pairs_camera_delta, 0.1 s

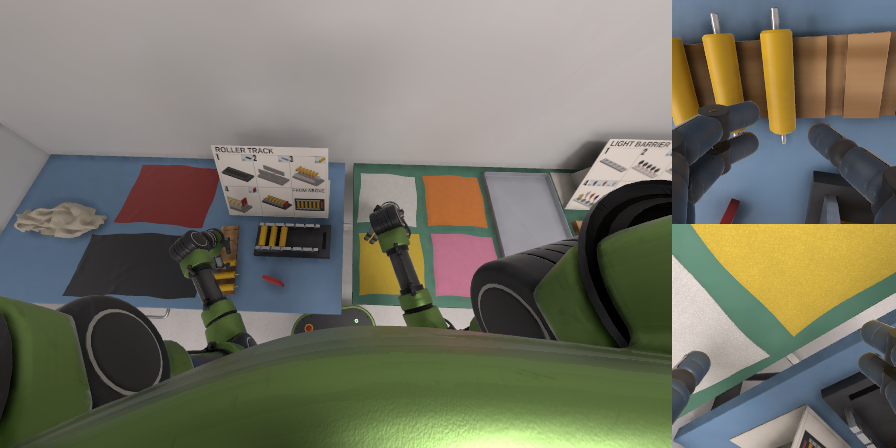R 151 11 912, -11 33 94, -55 77 -33, 99, tips 0 -59 145, 12 58 147, -12 57 146. L -405 123 924, -1 53 85, 7 -85 53, 32, tips 0 25 145, 12 -24 147, -12 -24 147. Base. Head -9 66. Camera 1764, 0 -41 -91

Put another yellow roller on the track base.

R: position x=+0 y=+0 z=+0 grip=+1 thumb thumb_x=+0 thumb_y=+0 thumb_z=+0 index index_x=+0 index_y=+0 index_z=+0 middle middle_x=+0 middle_y=+0 middle_z=+0 | L: position x=-19 y=+13 z=+7 rotation rx=+0.9 ry=-3.5 rz=-7.8 thumb thumb_x=+0 thumb_y=+0 thumb_z=+0 index index_x=+0 index_y=+0 index_z=+0 middle middle_x=+0 middle_y=+0 middle_z=+0 | base forward=+0 left=+0 turn_left=+0.0
